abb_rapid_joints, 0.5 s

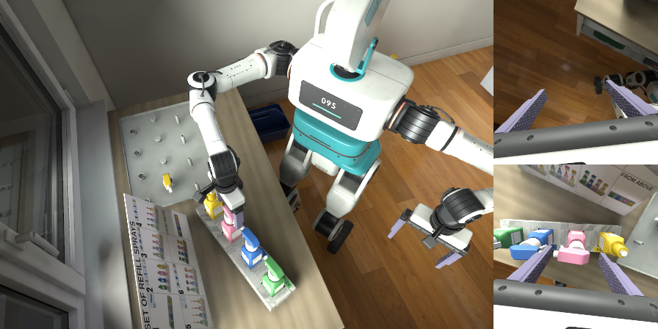R joints 97 19 -90 76 -84 93 -103, 525 -82 226, 0 0 -100, -33 -94 0, 100. L joints 125 94 -106 126 -81 107 -146, 300 410 254, 0 0 -100, 0 -100 0, 128. Torso joints 345. Base. Camera 839 264 1168, -43 -36 -83, -63 78 -2
T_ROB_R: MoveAbsJ [96.8,19.2,-90.3,76.4,-84.1,93.3,-103.3], vmax, fine, tool0;
T_ROB_R: g_MoveTo 100.1;
T_ROB_L: MoveAbsJ [125.2,94.2,-106.1,126.0,-80.5,106.7,-146.4], vmax, fine, tool0;
T_ROB_L: g_MoveTo 128.0;
Set_torso [344.7];
Set_base [0.0,0.0,0.0];

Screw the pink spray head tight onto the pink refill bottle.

T_ROB_R: MoveAbsJ [96.6,19.2,-89.9,76.4,-84.3,93.7,-165.0], vmax, fine, tool0;
T_ROB_L: MoveAbsJ [125.3,94.1,-106.0,126.0,-80.4,106.9,-146.3], vmax, fine, tool0;
Set_torso [343.7];
